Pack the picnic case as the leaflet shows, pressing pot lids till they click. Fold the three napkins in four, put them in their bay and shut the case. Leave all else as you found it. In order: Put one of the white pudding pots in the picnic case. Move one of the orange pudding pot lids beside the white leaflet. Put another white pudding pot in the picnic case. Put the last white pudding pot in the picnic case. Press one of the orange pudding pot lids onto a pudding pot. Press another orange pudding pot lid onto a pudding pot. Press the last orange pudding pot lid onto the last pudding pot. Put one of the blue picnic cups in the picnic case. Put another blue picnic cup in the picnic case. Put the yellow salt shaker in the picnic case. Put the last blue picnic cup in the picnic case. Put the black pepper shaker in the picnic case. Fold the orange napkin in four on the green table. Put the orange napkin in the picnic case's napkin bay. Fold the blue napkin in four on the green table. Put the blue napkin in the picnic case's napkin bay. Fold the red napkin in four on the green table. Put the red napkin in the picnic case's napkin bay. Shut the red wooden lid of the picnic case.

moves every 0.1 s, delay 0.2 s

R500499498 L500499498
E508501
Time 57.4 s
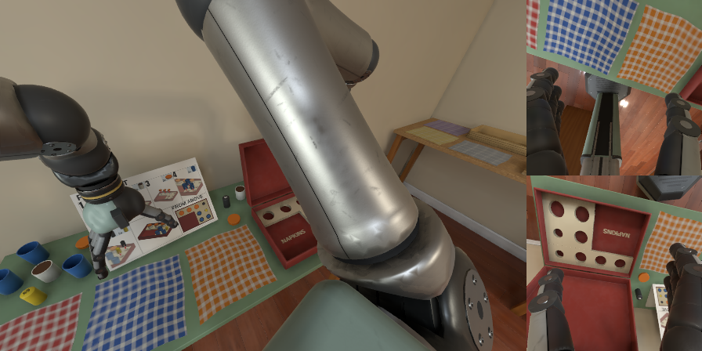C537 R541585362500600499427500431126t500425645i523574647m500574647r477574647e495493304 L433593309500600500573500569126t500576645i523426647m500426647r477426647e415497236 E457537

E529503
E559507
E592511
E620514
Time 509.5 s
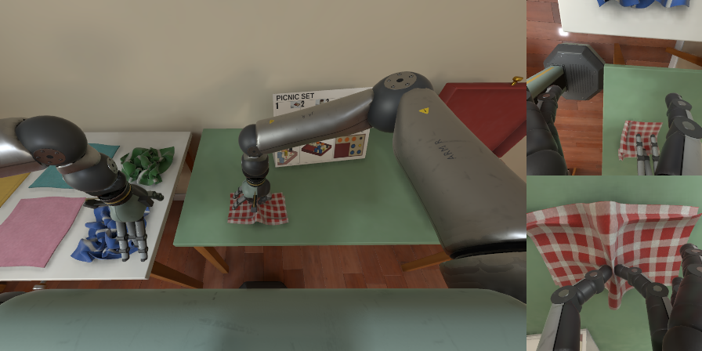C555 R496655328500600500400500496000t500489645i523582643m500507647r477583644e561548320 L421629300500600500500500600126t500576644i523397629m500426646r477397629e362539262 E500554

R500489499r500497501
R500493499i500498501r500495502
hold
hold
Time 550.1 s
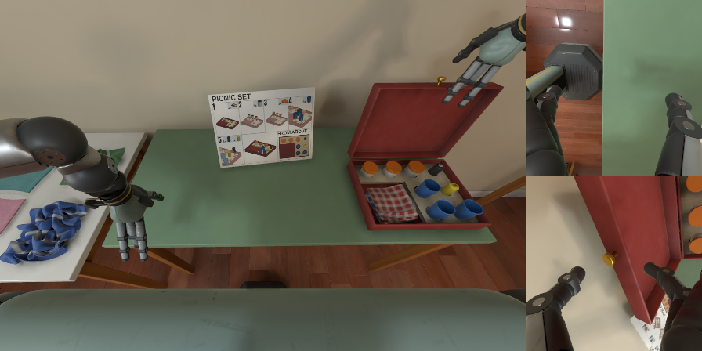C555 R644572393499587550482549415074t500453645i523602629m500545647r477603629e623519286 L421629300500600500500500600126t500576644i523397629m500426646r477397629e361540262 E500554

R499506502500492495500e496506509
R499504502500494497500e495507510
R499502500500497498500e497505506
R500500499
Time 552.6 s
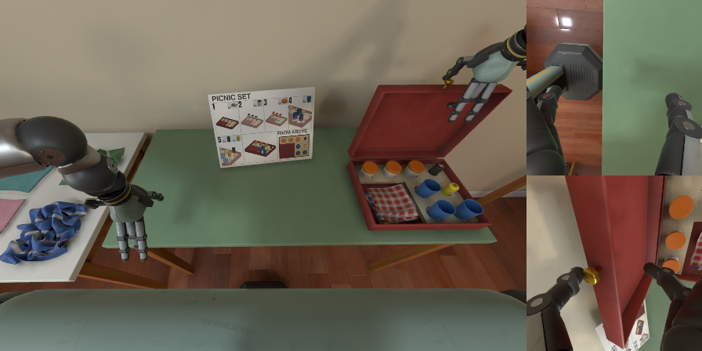C555 R644580384500591541501541409074t500453644i523602629m500545647r477603629e627522282 L421629300500600500500500600126t500576644i523397629m500426646r477397629e361540262 E500554

R499494488496500500500
R499495488496499500500
R499495487495500500500
R499495488496500500500
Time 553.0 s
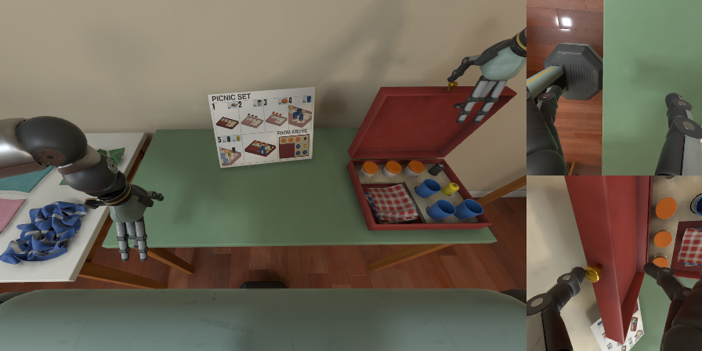C555 R644578379500593536501536407073t500454644i523602629m500545647r477603629e625519282 L421629300500600500500500600126t500576644i523397629m500426646r477397629e361540262 E500554

R499496489497500500500t500501501
R500498492498500500500
hold
hold
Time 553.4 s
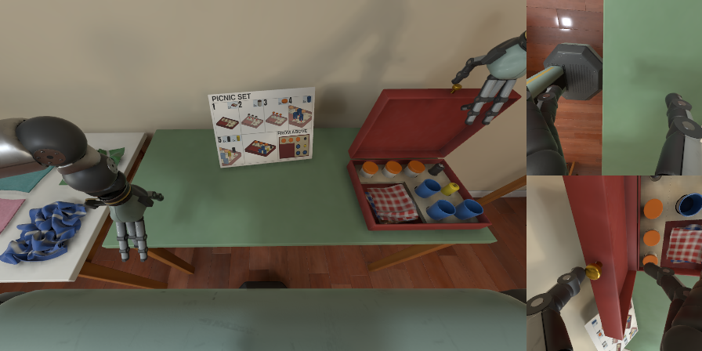C555 R644576375500595531501531405073t500454645i523602629m500545647r477603629e625518282 L421629300500600500500500600126t500576644i523397629m500426646r477397629e361540262 E500554

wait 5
R500499498t500499500m500497500
R500498497m500493500
R499497497m500490500
R499497498m500488500
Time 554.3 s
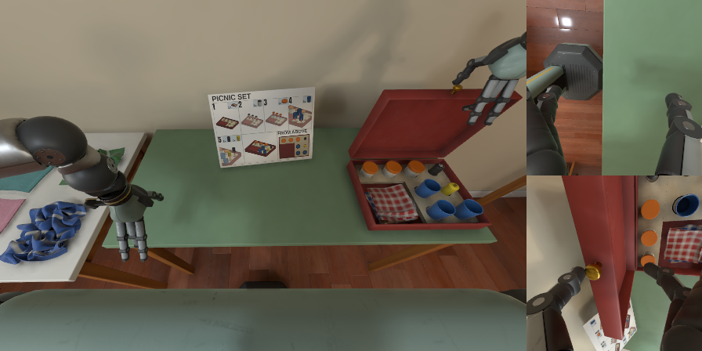C555 R644576375500595531501531405072t500453645i523602629m500543647r477603629e625518282 L421629300500600500500500600126t500576644i523397629m500426646r477397629e361540262 E500554

R499497498499500500500m500488500
R499497498m500488500
R499497499m500488500
Rt500504500m500496499
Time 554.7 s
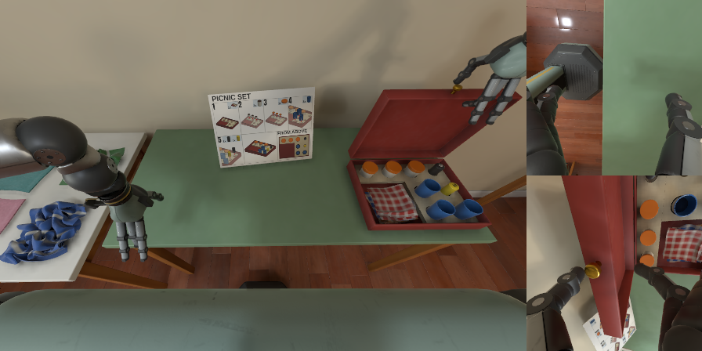C555 R644575375500596530501530404059t500453645i523602629m500529647r477603629e624517283 L421629300500600500500500600126t500576644i523397629m500426646r477397629e361540262 E500554

R500497498t500513499i500496503m500488496r500497502
Rt500502500i500501500m500498500r500499500
R499497498t500503500m500498501r500501499
Rt500504500i500501499m500497500r500501499
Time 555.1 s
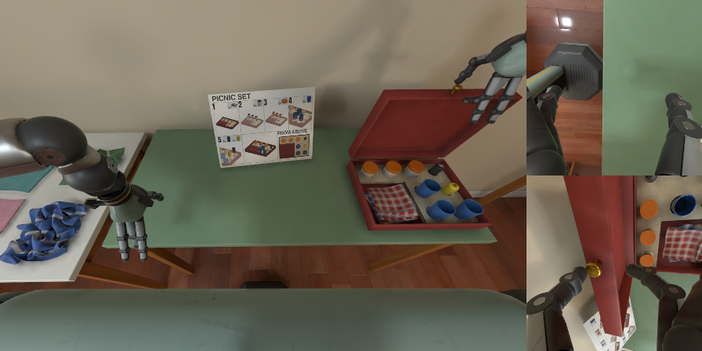C555 R644575374500595530501530405042t500459645i523601631m500519645r477600631e623517284 L421629300500600500500500600126t500576644i523397629m500426646r477397629e361540262 E500554

Rt500507499i500497503m500493498r500498502
Rt500508499i500494505m500491497r500495504
R500499498t500507499m500494499r500495504
Rt500507499m500495499r500495504
